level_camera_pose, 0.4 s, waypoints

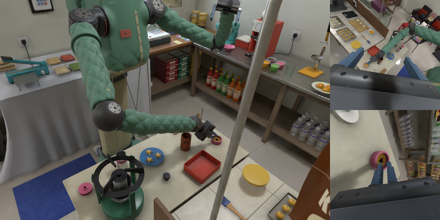R 308 897 986, 68 67 31, 61 -74 28, 12. L 299 290 1168, -29 54 -79, -96 -11 28, 110. Camera 956, 1 59 81, 100 -2 0
R577724497568567531561426528012 L575573542471554421404489528110

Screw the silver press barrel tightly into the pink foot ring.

R571713494568567531561426528012 L575573542471554421404489527110
